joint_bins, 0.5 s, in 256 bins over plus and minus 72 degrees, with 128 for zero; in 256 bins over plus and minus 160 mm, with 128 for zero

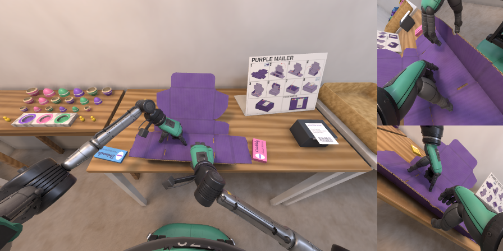R joints 12 26 -58 125 -26 -76 58, 381 -6 50, 29 3 -96, 95 11 29, 55, tips 15 12 124, 21 82 125, 4 82 126, -12 83 122, -28 85 109. L joints 42 30 -45 84 72 -77 -60, 480 98 18, 1 9 -100, 3 100 9, 72, tips 15 12 123, 15 -106 124, 6 -43 74, -10 -40 66, -21 -39 60. Torso joints 278. Base. Head 3 43. Camera 120 4 550, 66 4 -75, 5 -100 -1

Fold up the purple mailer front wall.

125 133 126 129 119 135 133 119 128 132 128 128 124 128 128 124 128 128 124 128 128 123 128 128 128 128 128 128 128 128 151 128 128 128 128 128 128 128 128 128 128 128 128 128 128 128 128 128 128 128 128 128
